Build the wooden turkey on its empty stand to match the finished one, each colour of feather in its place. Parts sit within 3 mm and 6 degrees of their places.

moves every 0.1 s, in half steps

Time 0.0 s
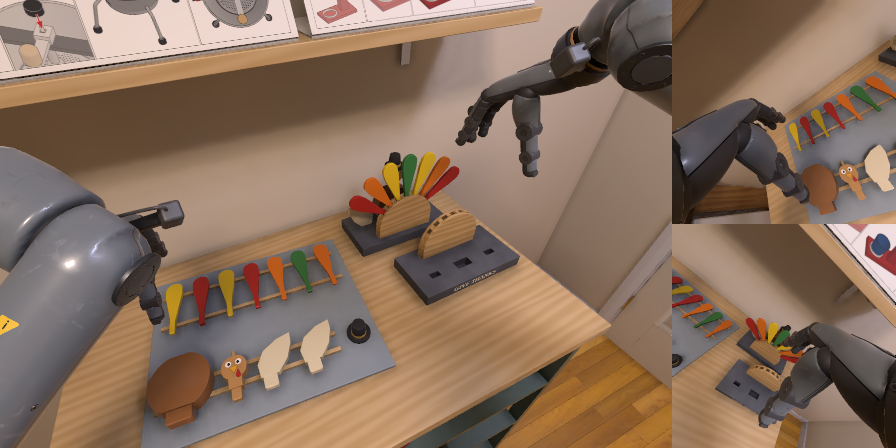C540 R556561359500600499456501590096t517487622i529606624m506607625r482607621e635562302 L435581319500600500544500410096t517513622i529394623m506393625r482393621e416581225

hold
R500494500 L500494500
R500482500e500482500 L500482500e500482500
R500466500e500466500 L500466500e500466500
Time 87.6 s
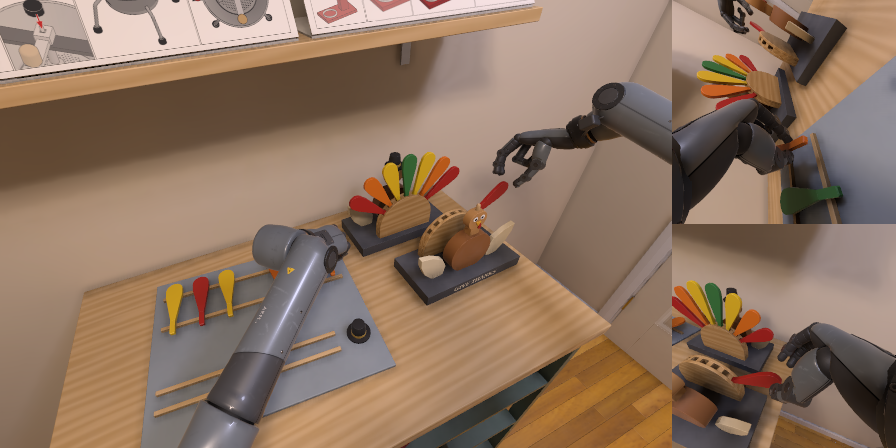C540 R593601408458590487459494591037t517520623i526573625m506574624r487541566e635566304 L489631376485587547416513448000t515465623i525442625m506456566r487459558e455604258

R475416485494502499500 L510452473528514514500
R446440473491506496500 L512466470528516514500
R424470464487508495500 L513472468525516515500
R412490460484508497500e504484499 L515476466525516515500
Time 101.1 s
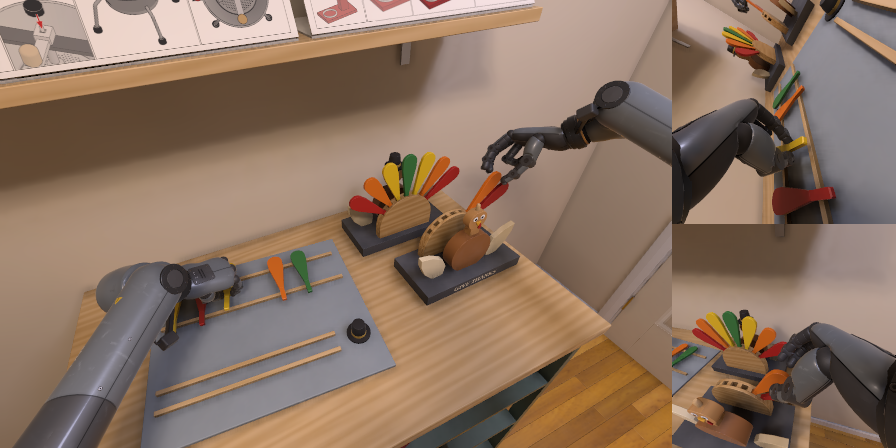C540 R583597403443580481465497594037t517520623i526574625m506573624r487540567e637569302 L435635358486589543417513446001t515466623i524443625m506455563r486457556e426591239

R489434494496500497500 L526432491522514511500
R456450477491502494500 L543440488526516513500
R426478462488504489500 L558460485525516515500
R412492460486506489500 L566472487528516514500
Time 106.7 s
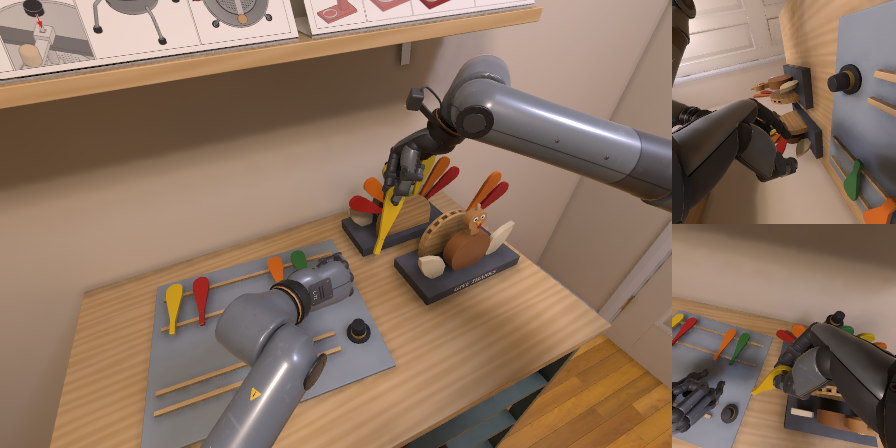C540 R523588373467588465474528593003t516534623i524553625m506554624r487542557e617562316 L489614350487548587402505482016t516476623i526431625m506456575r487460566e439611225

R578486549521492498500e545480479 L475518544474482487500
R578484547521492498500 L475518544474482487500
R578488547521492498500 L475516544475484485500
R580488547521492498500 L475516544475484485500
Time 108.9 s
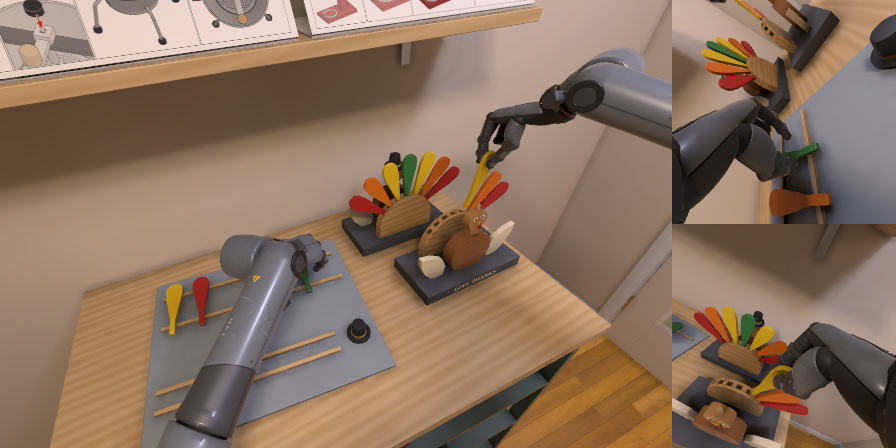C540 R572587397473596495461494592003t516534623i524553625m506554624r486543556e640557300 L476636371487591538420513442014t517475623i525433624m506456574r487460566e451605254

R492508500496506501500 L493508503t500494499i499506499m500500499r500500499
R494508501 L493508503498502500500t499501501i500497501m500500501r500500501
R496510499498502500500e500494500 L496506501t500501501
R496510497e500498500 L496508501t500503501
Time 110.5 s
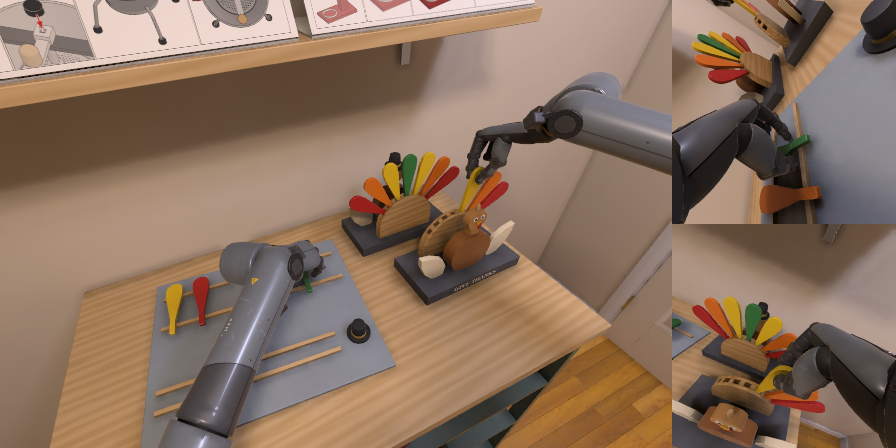C540 R569595396472596494464496593003t516534623i524553625m506554625r486543556e639559301 L475641372487592538419512442013t517475624i525433625m506456575r487460567e451605254

R498508500
R498510500
hold
R500500502500500500500
R500500500
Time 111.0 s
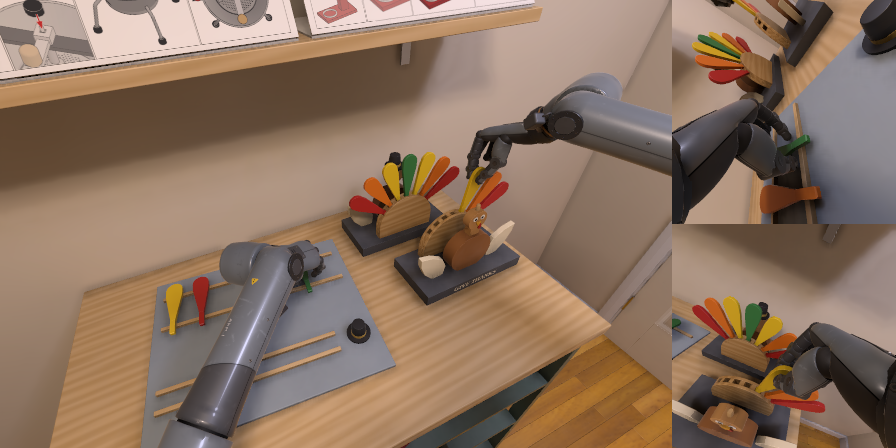C540 R569595396472596494464495593003t516534623i524553625m506555625r486543556e639559301 L475641372487592538419512442013t517475624i525433625m506456575r487460567e451605254

R500502500
hold
hold
hold
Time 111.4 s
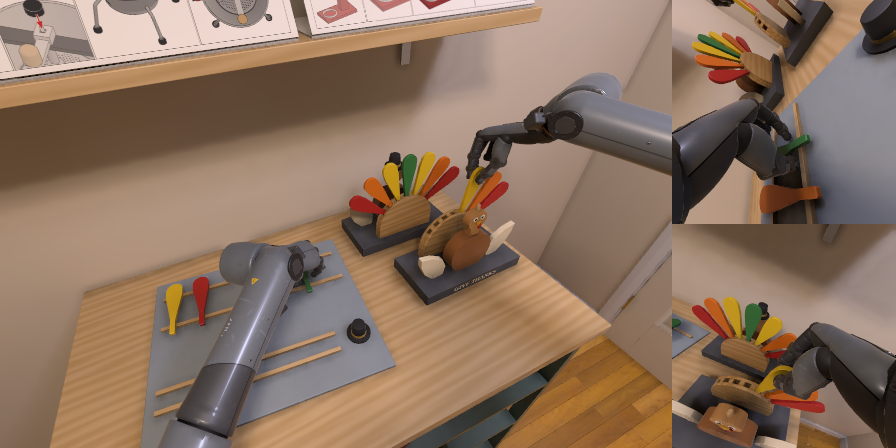C540 R569595396472596494464495593003t516534623i524553625m506555625r486543556e639559300 L475641372487592538419512442013t517475624i525433625m506456575r487460567e451605254

R500500500t502511497 Lt500498500i500501500
Rt501505499i500496499m500498499 L502500502t500494500i500505500
Rt500499500i500501500m500501500 Lt500494500
Lt500494500i500505500
Rt500499500i500502500m500502500 Lt500495500i500505500
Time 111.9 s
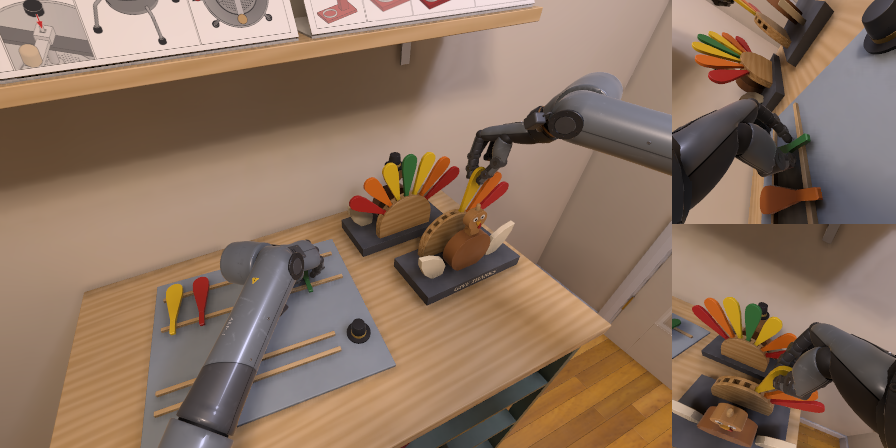C540 R569595396472596494464495593006t516532624i524554625m506556625r486543556e640559300 L475641372487592538419512442005t517469624i525438625m506456575r487460567e452604254

Rt500498500i500502500m500502500 Lt500495500i500505500
Rt500496500i500504500m500504500 Lt500495500i500505500
Rt501491500i501513500m500511500r500498504 Lt501495498i500505498m500500499r500500499
Rt501487500i501514500m500515500r500499505 Lt501489496i499510496m500500497r500500497
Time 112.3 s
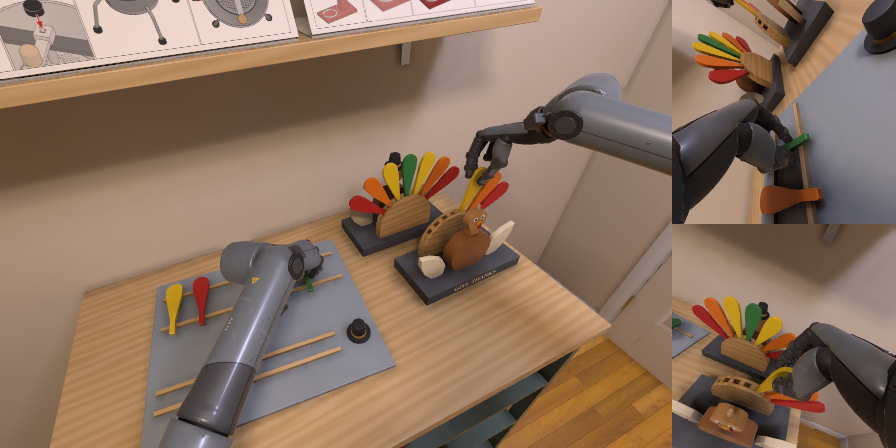C540 R569596396472596494464496593015t516528624i525559625m506560625r486542557e640559300 L475641372487592538419512442001t516466624i525440626m506456575r487460567e452604254

Ri501514500m500513500r500499505 Lt502485494i499514493
Rt500495500r500499506 Li499514494m500500497r500500497
Rt500499500r500499505 Lt504485495i499515494m500500497r500500497
Rt500501500r500499504 Lt504485495m500500497r500500497
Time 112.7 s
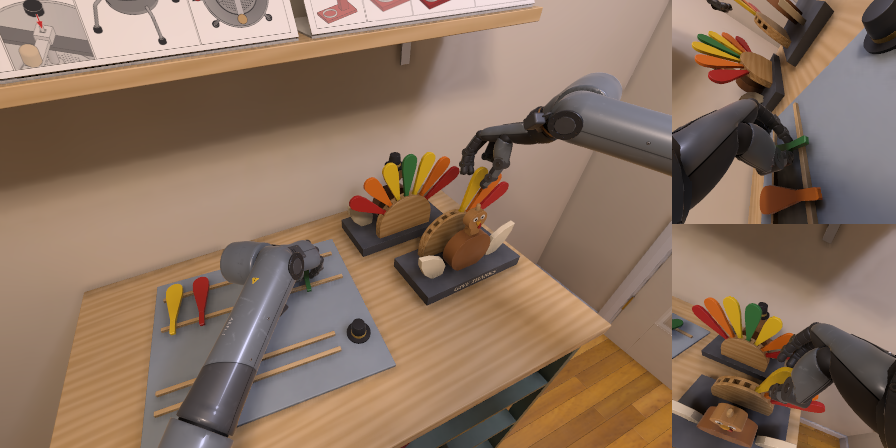C540 R569596396472596494464495593038t517519624i526573625m506573625r487540565e640559300 L475641372487592538419512442000t515465623i525441624m506456571r487460563e452604254

R500496500 L500496498t505484495i499515494m500500497r500500497
R504478501 L500478498505502503500i499516494m500500497r500500497
R504460501498500500500 L500456498511506504500m500500497
R474458487490504500500 L504438489519510508500m500500497r500499498
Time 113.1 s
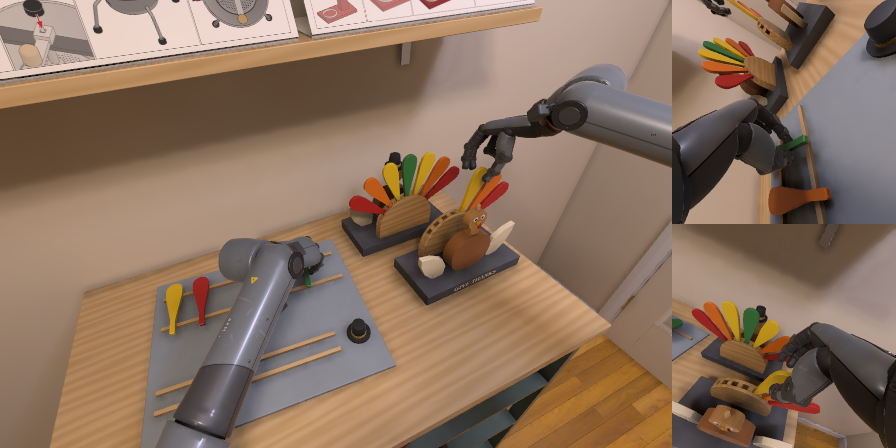C540 R570591397472596493464496593037t517520624i526573625m506573625r487540566e639558301 L475636372486590542418513445000t515465623i525441625m506456567r487460559e450604253

R437468469484506501500 L510432480526512513500
R415480458482508500500 L516442473530514514500m500500497r500499498
R409490457480510500500 L521458468530514514500
R409496457480510500500 L523470466530514514500
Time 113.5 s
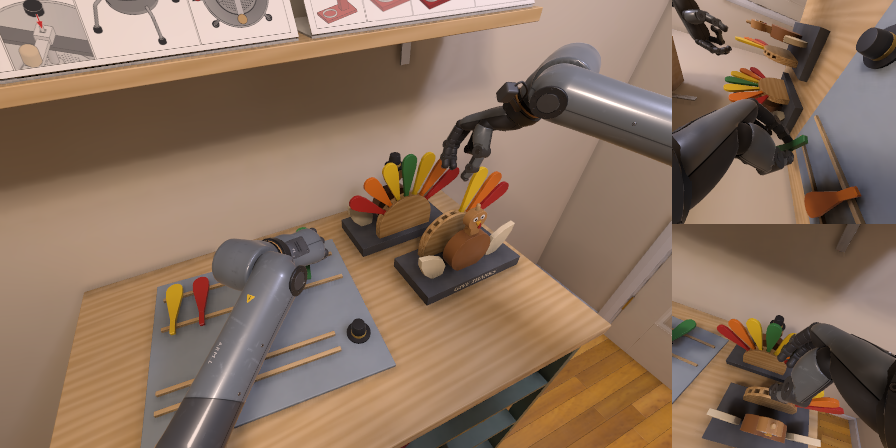C540 R553586388471594482470509595037t517520624i526573625m506573625r487540566e633558307 L478623367483577561412515456000t515465623i525441625m506456564r487459557e446608245

R411496457479508502500 L526474464530514514500m500499499r500498499
R411496455479508502500e455504532 L526476464530514514500
R411496455479508502500e450498533 L526476464530516514500
R409496455479508502500 L524476464530516514500
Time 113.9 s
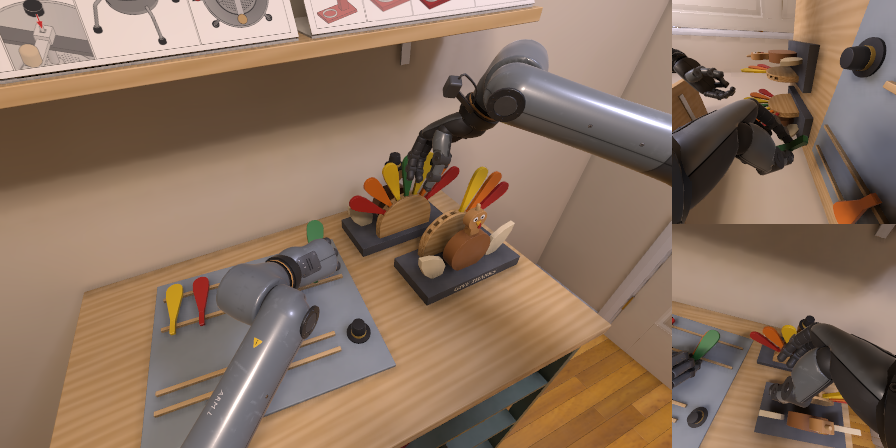C540 R533585378469590469476524594037t517520624i526573625m506573625r487540566e623559314 L484617360483559579406513469000t515465623i525441625m506455563r486457556e444611234

R409496457479508502500 L524476464530514514500
R411496457480508500500 L524476464532514515500
R413496458482508500500 L526476464532514515500
R426498462484508501500 L524476464530514514500
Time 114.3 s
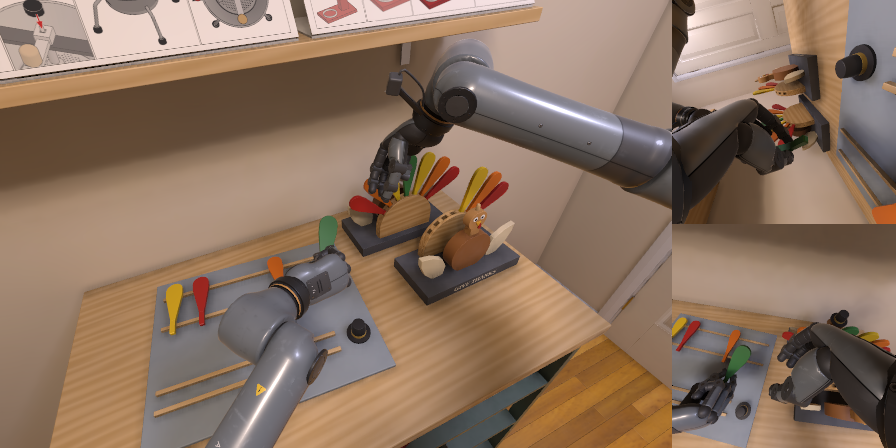C540 R513584368466584458482538591037t517520624i526573625m506573625r487540566e610560320 L489611352486538592402508482000t515465623i525441625m506455563r486457556e442613225

R440496472487506502500 L524476464530514514500
R459498479489504502500 L520480471524512511500
R472498486 L517484479521510508500t506484494
R483500492496502501500 L511488484515508507500
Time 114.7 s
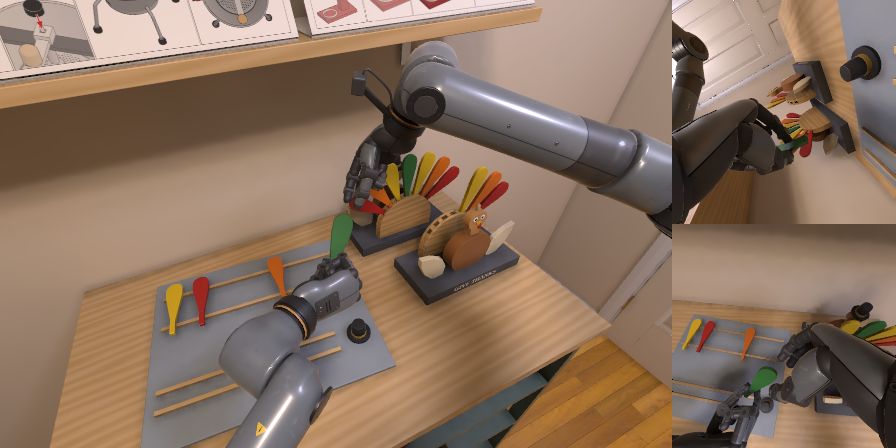C540 R503584363464580453485545588037t517520624i526573625m506573625r487540566e602560322 L494606346492518598400502492000t515465623i525441625m506455563r486457556e438611218

R491500496 L508492489509506504500
L506496493505504503500
hold
L500498500502500500500
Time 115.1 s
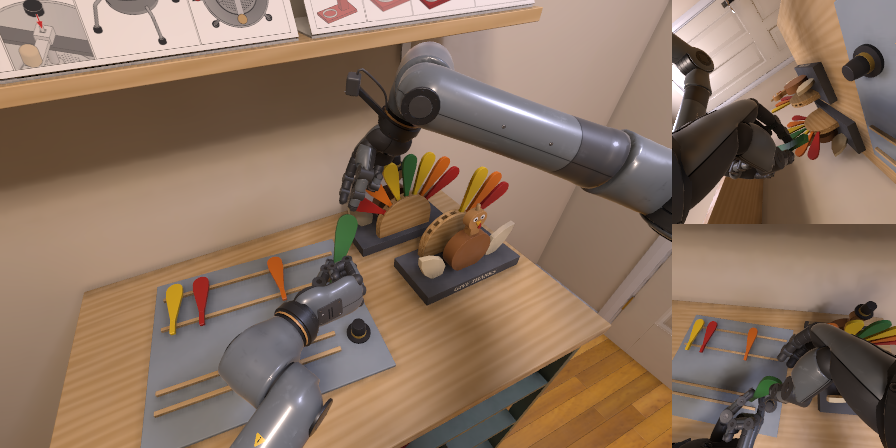C540 R502584363464580452485546588037t517520624i526573625m506573625r487540566e601560322 L495604344495513599400500495000t516465623i525441625m506455563r486457556e437610217

L500500500e507504497
Le505504497
hold
R501502496t500503500i500495500m500496500
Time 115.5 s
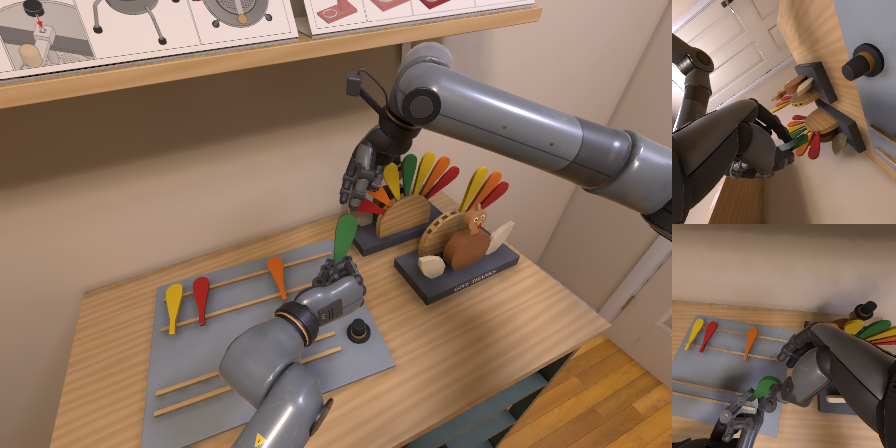C540 R502584363463580452485546588037t517520624i526573625m506573625r487540566e601560322 L495604344495513599400500495000t516465623i525441625m506455563r486457556e437611217

R500514488503494507500t500505500i499493500m500494500
R498528479505488513500t500505500i499493500
R495534476504490511500t500505500i499493500m500494500
R488532477t500504500i499493500m500494500
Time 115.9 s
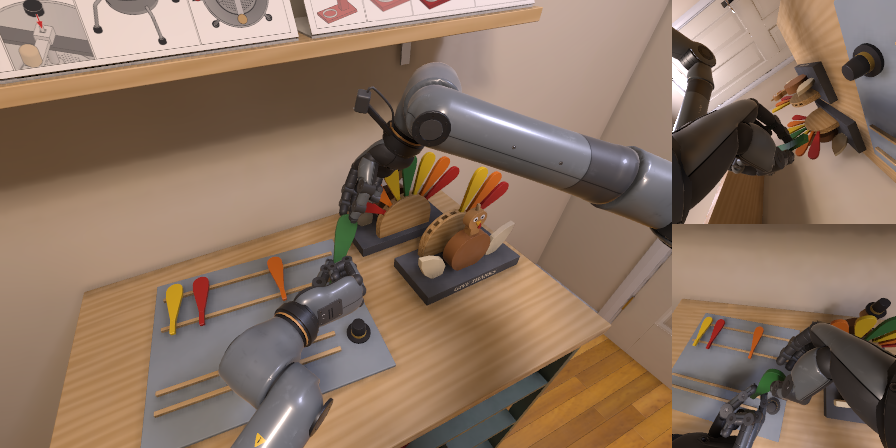C540 R501589359461579452477542588025t517525624i525565625m506567625r487540566e605565320 L495604344495513599400500495000t516465623i525441625m506455563r486457556e437611217

R487522483t500504500i499493499m500494499
R492512490t500504500i499492499m500494499
R496506497t500505500i499493500m500494500
R500502500t500505500
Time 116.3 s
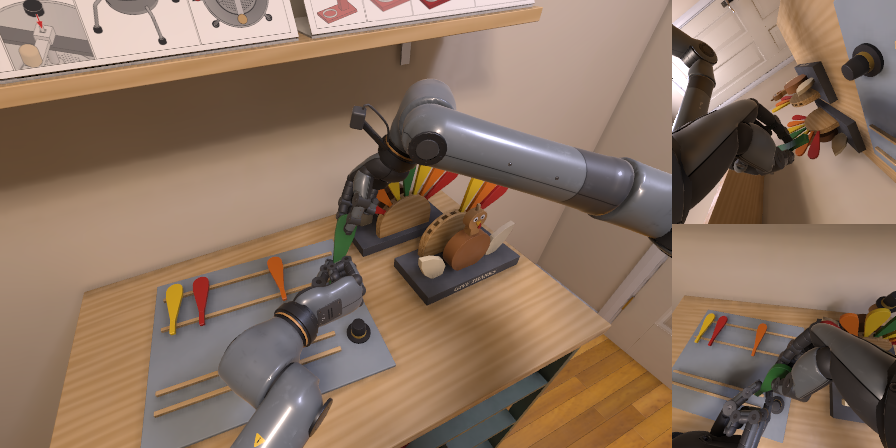C540 R499592357461579452477542588012t517530624i524556625m506560624r487540566e605567320 L495604344495513599400500495000t516465623i525441625m506455563r486457556e437611217

Rt500505500i500495500m500495500
Rt500505500m500495500
Rt500500499i500498499m500495500
Rt500504499i500496499m500499500
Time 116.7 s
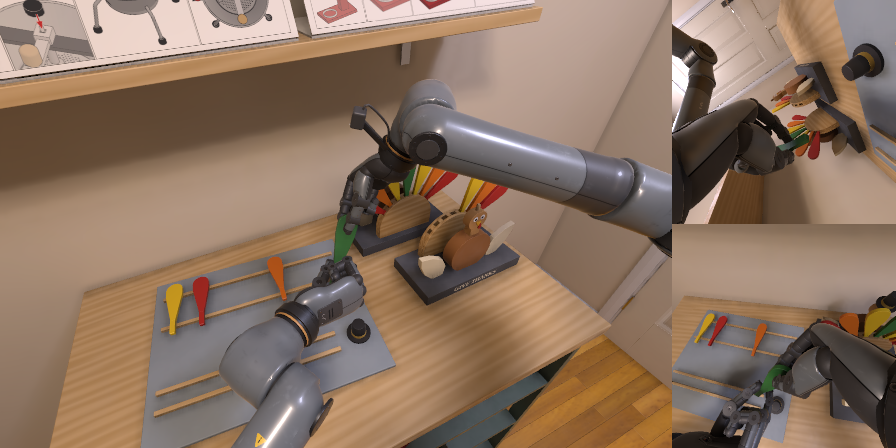C540 R500592357461578452477542588006t517532624i524554626m506554625r487540566e605567320 L495604344495513599400500495000t516465623i525441625m506455563r486457556e437611217

Rt501509497i499493498m500498498r500500499
Rt501515496i499492497m500497497r500500497
Rt502515496i499491497m500496497
Rm500495498r500500497 Lt505485495i498517493
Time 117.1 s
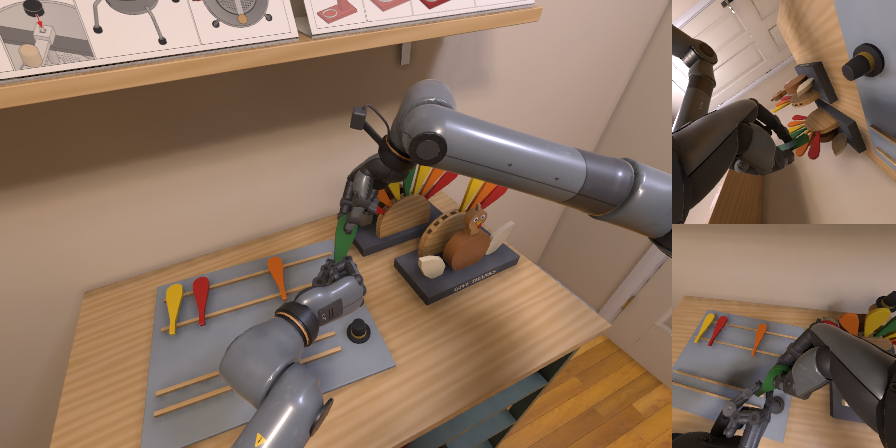C540 R500592357461578452477542588003t517534623i524553625m506554624r487540564e605567320 L495604344495513599400500495000t516465623i525441625m506455563r486457556e437611217

Rr500500497 Lt504488497i499513495
R500498498i499490496 L500498500t501496499i499505499
Rm500495497r500500497 Lt500501500i500499500
R500498500 Li500499500
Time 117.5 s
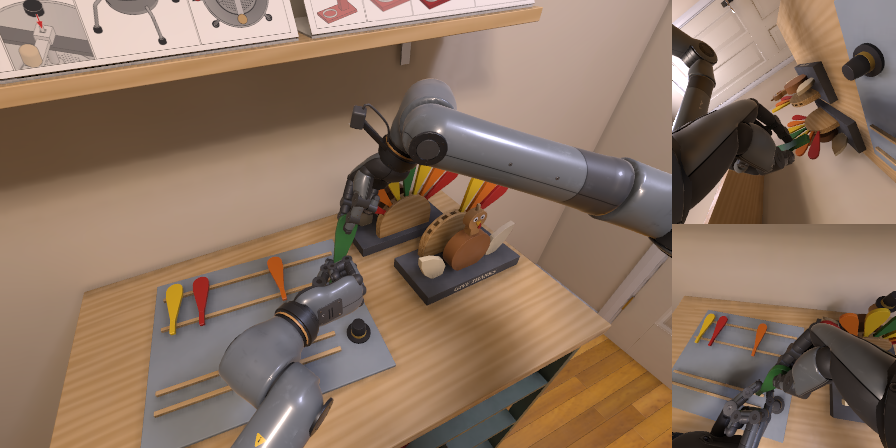C540 R500592357461578452477542588003t517534624i524553625m506554624r487540561e605567320 L495604344495513599400500495002t516466623i525440625m506455563r486457556e437611217

Rr500501497 L500498500t500502500i500498500
Lt500502500i500498500
L500500498t501506500i501495500m500500502r500501502
Rr500501498 L500506492496498497500t501509500i501492499m500500506r500501505
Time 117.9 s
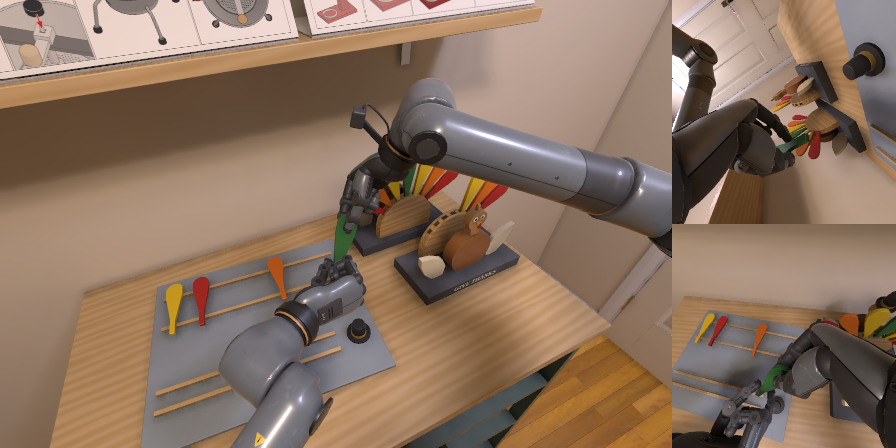C540 R500592357461578452477542588003t517534624i524553625m506554624r487541558e605567320 L495604344495513599400500495006t516469623i525437625m506455563r486457557e437611217

R502500500 L496516481491496496500i501494500m500502507r500501505
R509498504502500498500e508490500 L481526472481492492500m500501508r500501505
R518494512507498497500 L461530472474488489500r500501505
R534490523513494495500 L436524485474488487500m500499504r500501504e483486474
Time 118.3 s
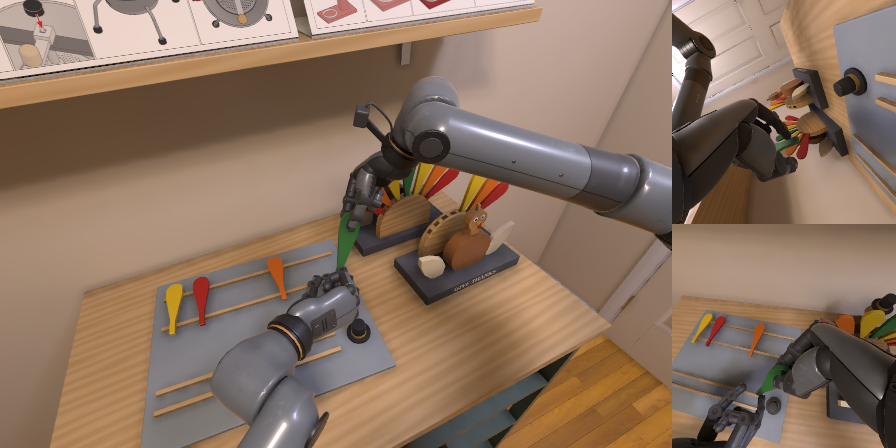C540 R502591358462580453477541588003t517534624i524553625m506554624r487542556e606565320 L491609339490526596401505489016t517476623i526431625m506457572r487459563e438612211

R549486532518492493500 L414518501476488487500r500501504e464468487
R554484537520492492500 L404516511478488489500
R556484538520492492500 L401514513478488489500m500500501
R556484538520492492500 L401512513478488489500
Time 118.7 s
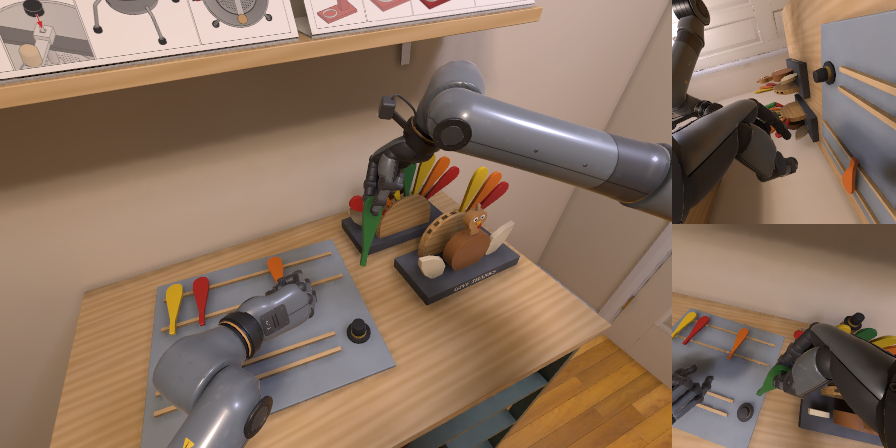C540 R513589366469588463473529592003t517534624i524553625m506554624r487542556e613562318 L471614340486543589403511479016t517476623i526431625m506456574r487460567e428602209

R556482538520492492500 L404512511478488489500e456442507
R556484536520494492500 L404510511478490489500e463446511
R556484536520494492500 L404512511478490489500
R556484536520492492500 L403512513478488489500
